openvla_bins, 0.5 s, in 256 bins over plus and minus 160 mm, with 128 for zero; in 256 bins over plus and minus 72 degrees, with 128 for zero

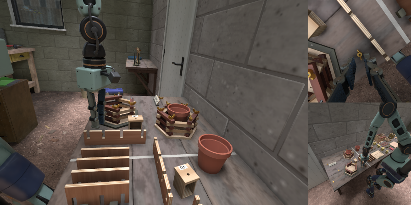R -191 61 519, -8 92 38, -29 34 -90, 20. Base. Camera 334, 8 -92 -38

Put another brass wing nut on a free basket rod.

127 150 137 128 132 130 37 128 128 128
